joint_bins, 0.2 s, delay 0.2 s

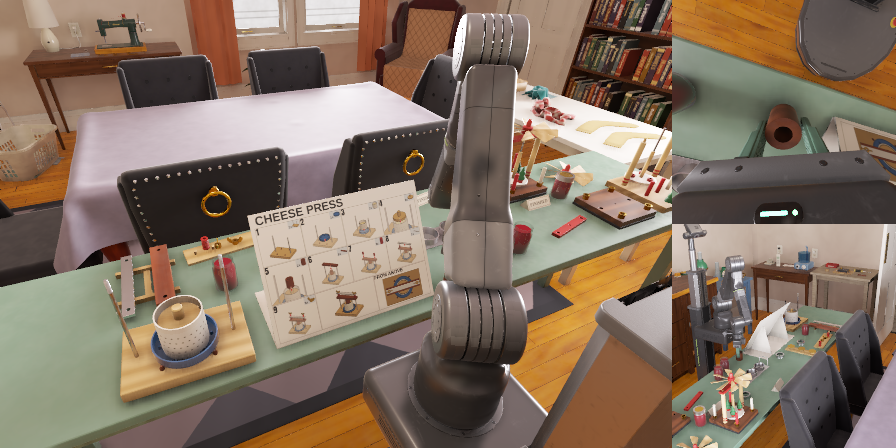R joints 30 45 107 0 28 -53, 368 -254 41, 0 0 -100, -39 92 0, 47. Torso joints 466. Base. Camera -232 375 731, 75 -35 -56, -42 -91 1

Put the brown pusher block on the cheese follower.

128 128 128 128 129 128 78 128 128 128 128
